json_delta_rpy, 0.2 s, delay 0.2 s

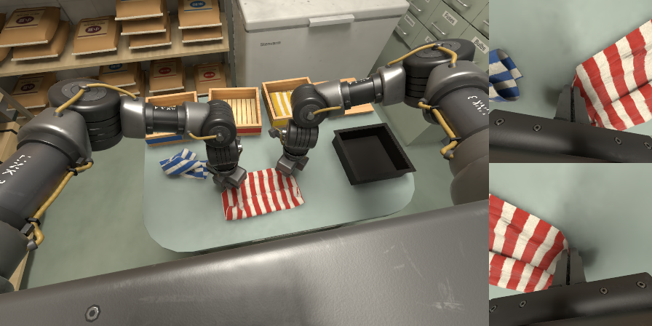R 425 -212 13, -1 1 -100, 69 -72 -2, 2. L 415 -17 13, 0 -1 -100, -68 -73 1, 3. Camera 114 -12 681, 48 -9 -87, -18 -98 0

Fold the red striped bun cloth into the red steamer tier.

{"right": {"position": {"x": 1.0, "y": 0.0, "z": 10.7}, "rotation": {"roll": -0.6, "pitch": -0.5, "yaw": -0.1}, "grip": 0.00}, "left": {"position": {"x": 2.2, "y": -0.4, "z": 10.7}, "rotation": {"roll": 0.7, "pitch": -0.2, "yaw": 0.0}, "grip": 0.00}}
